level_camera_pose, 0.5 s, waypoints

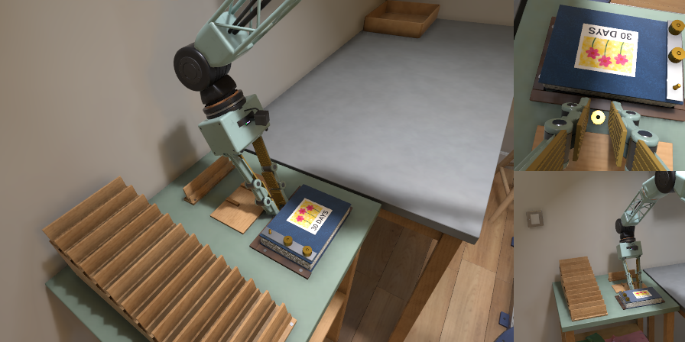R 3 544 515, 37 89 -26, -58 0 -82, 27. Base. Camera 574, -5 66 75, 100 7 0
R501636379537589474442500418027 B500500500

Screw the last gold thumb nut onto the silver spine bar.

R501636379537589474442500418000
